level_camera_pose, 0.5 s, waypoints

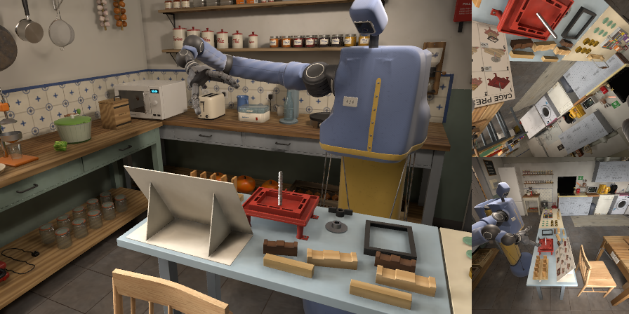R -85 223 1373, 52 52 -68, 81 -55 20, 152, tips 0 -92 177, 15 90 178, -15 90 178. Base. Camera 1520, -1 33 94, 100 3 0
R479556593552552432581445520152t500500500i500500500m500500500 B500500500

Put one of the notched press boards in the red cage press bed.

R503576556571545446570452552152
